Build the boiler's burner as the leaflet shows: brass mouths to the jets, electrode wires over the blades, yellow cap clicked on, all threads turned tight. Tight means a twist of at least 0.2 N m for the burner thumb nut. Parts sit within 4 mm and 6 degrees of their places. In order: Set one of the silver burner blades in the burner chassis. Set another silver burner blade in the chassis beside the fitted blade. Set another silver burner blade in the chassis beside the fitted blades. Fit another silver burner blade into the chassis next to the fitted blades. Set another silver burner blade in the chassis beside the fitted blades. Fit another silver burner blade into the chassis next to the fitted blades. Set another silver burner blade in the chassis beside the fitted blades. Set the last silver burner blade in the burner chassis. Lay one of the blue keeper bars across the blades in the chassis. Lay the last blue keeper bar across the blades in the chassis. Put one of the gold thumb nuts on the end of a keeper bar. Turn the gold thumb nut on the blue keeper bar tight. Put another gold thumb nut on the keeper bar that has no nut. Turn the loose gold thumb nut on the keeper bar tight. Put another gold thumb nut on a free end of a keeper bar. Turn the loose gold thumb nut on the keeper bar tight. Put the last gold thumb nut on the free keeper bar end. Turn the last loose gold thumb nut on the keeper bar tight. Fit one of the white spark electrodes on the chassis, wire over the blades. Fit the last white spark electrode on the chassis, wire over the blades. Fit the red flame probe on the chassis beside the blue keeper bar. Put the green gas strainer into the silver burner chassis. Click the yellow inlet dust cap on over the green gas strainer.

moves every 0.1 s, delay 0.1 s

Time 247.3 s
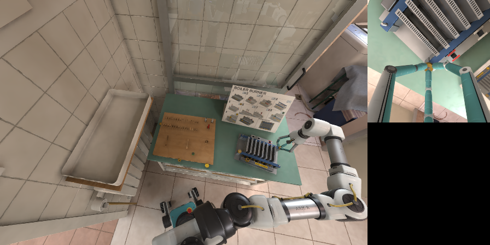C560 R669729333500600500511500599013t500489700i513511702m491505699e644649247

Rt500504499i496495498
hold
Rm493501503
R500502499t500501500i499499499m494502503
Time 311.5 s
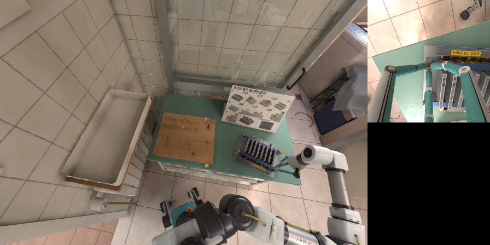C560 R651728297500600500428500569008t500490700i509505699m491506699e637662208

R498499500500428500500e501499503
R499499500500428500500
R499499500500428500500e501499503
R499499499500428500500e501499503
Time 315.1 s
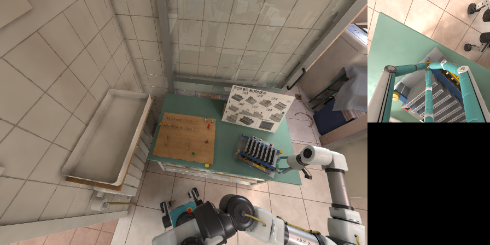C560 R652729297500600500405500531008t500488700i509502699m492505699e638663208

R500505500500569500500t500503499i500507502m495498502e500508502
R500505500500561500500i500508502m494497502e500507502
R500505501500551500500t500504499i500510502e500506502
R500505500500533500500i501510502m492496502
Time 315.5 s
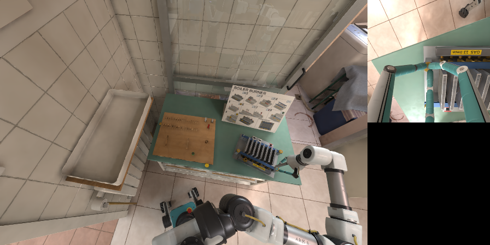C560 R651729297500600500455500590006t500488700i507502699m494508699e638665209

Ri502510502m491495502
Ri503511502m490494502
Ri503510502m490495502
Rt500505498i504509502m490495502
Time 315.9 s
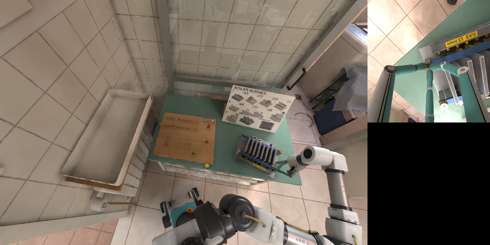C560 R652729297500600501482499598006t500488700i506505699m493506699e638666208

R500505500499503500500i505508503
R500505500499510500500m489495503
R500505500499517500500i506506503
R500503500500516500500t500506499
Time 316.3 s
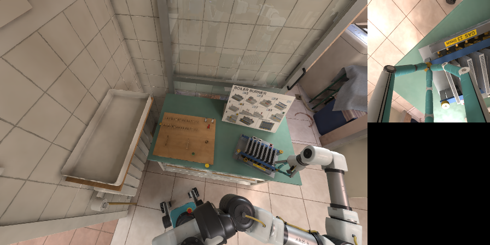C560 R652729297500600500487500599008t500488700i507507699m493506699e638666209

R501502500i506505503m489496503
R500501500i506505503
Rt500506498i506504503m491499503
Ri506503503
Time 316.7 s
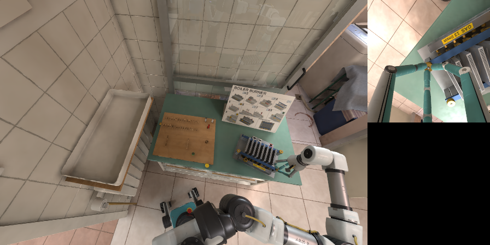C560 R652728297500600500498500600010t500489700i509508700m489501700e638665208

Rm493502502
Rt500498501i499497499m494503502
Rt500494501i497496497m493505502
R500499499t500488501i502499497m488509502
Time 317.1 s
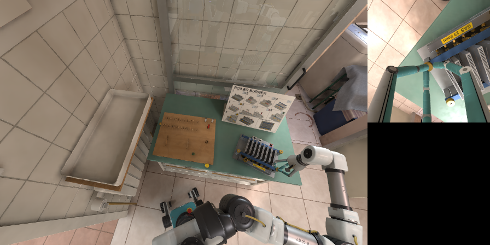C560 R651729297500600501498500600010t500493699i513509702m488500699e638665208

R500496499499499500500t500486501i508503499m482514502
R500496499500488500500i508504500m482515501e501501503
R499496499500474500500t500495500m499505499e501500503
R499498499500458500500m507499499e501499502
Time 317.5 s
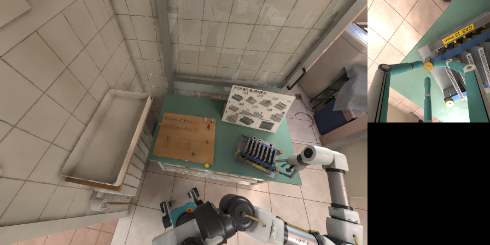C560 R651728296500600500491500600038t500478700i519511700m471514701e637665208

R499498499500447500500m508497499
R499499500500440500500m505498499e501497501
R499499499500438500500
R499499500500444500500e501498502
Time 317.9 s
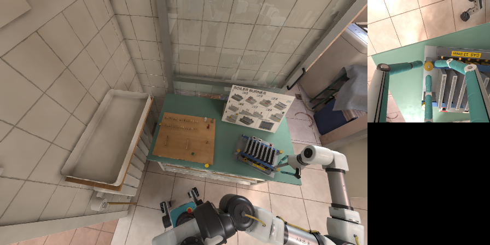C560 R651728297500600500434500575033t500477699i520511700m480512700e637664208

R499499499500454500500
R499503499500471500500
R500507498
R500509498
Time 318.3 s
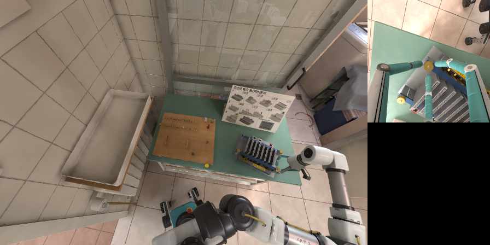C560 R651729296500600500406500534033t500477699i520511700m480511699e637662208

R500506499
R500503500
hold
hold
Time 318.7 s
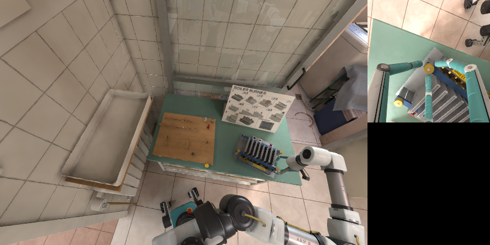C560 R651731296500600500406500533033t500477699i520511700m480511699e637663207

R499499499
hold
Rt500503500i497498500m502499500
Rt500505500i495497500m504498500
Rt500505500m504498500
R498498500t500505500i496498500m504498500
Ri499500500m504498500
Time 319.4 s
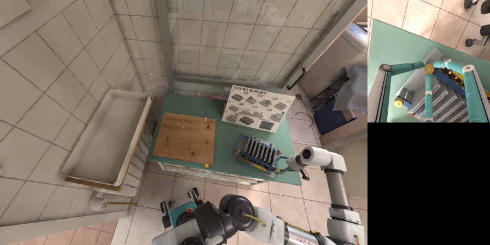C560 R651731296500600500406500533024t500482699i516509700m483510699e637663207

Rt500506498i491495497m508495497
Rt500514495i481489492m518490493
R499499499t500518493i476486489m522487490
Rt500516493i478488490m520488491
Rt500516494e501504504
R498498500500501500500t500516494i477488490m521487491
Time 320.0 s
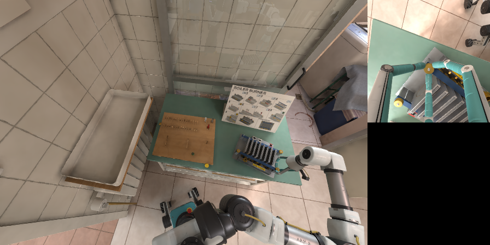C560 R651731296500600500406500533019t500485698i514507699m486509699e637663207

R498499500500506500500t500521492i471484487m527484487
R498500500500511500500t500523491i469483485m529483486
R498500500500515500500t500524490i467483484m530482485
R498501499500516500500m529481485e500505501
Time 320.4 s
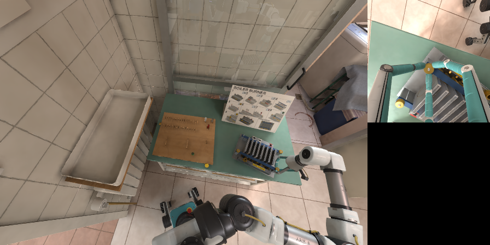C560 R651732296500600500408500538018t500485698i514506699m487509698e637664208

R498501499500517500500i465485484
R498500499500516500500t500526490i463485483m529478485
R499500500500511500500t500527489i462485482m531475483
Ri462487482m531473482
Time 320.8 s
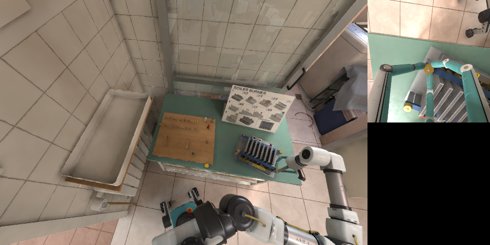C560 R651732296500600500417500555018t500485698i514504698m488511698e637664208

Ri462488482m530472482
Ri461489482m529472482
Ri461490483m528471483
R499500500500501500500
R499500500500505499500i461491482m528470482
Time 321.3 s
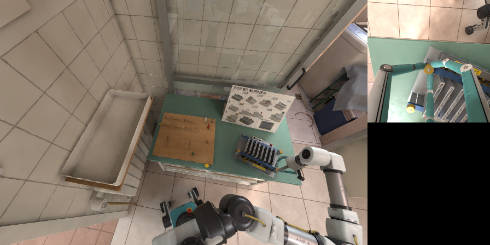C560 R651732296500600500419500559018t500485698i514504698m488511698e637664208

R499500500500509499500
Ri460492482m527469482
R499500500500505500500
Ri460492482m528468482
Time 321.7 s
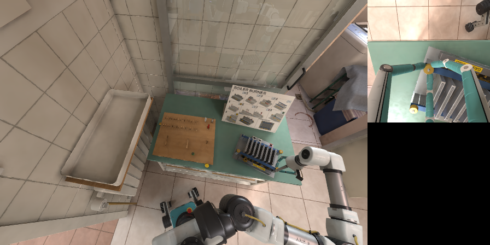C560 R651732296500600500424500565018t500485698i514504698m487510698e637664208

hold
Rt500528489i459491482m530467481
R500500501500501500500
R500500501500505500500
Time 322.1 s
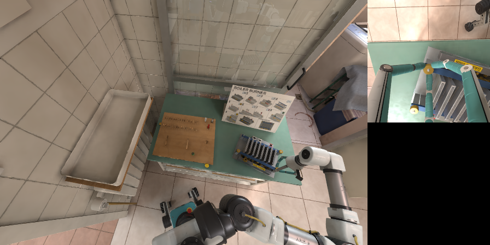C560 R651732296500600500424500565018t500485698i513505698m486510698e637664208

R500500501500509500500e501504503
R498500503501512500500t500524490i461488482m531492487
R500499507502512499500t500515494i478482488m518508496
R501499506501509499500t500507498i488488494m511512500
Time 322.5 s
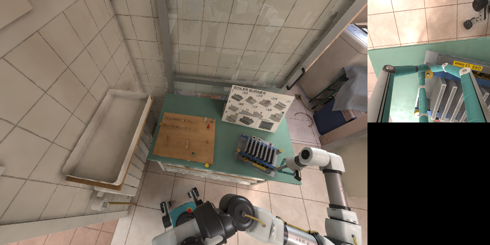C560 R651732296500600499431501572008t500493695i504507697m493485691e637665208

R500499505501505500500t500502500i494493496m506515502
Rt500498501i496500499m502517504
R499499504t500496502i499502500m499518505
Rt500494502i501502501m498519505
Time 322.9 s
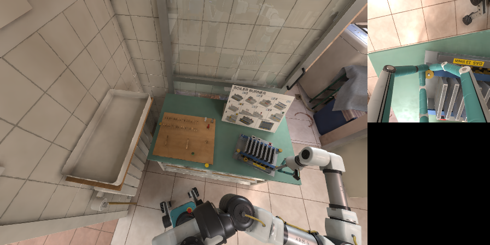C560 R651732296500600500436500577007t500493696i506505697m492487693e637665208

Rt500493502i502502501m496519505
Rt500497502i499499501m499518505
Rt500496502i502499501m499518505
Rm498518505
Rt500494502i503500500
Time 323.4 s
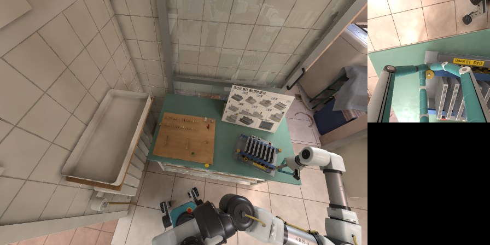C560 R651732296500600500436500577009t500493697i508506698m491488694e637665208

Rm498518505
Rt500493502i503502501m494517506
Rm492519507
Rm492522507
Rm491524507
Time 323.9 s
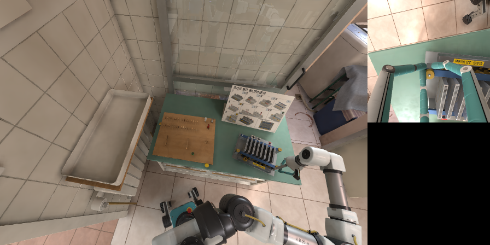C560 R651732296500600500436500577015t500486699i512507699m490491695e637665208

Rm490526507
Rm489529507
Rm489531507
Rm489533506
R496501504m489535506
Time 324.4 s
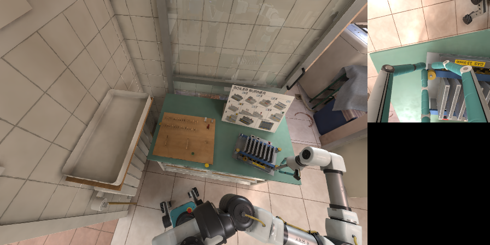C560 R652732296500600500436500577014t500486699i512507699m489496697e637665208

R496497504m487533506
R495493505m487534506
R495488505m487535506e502500505
R495485506m489536504e502501505
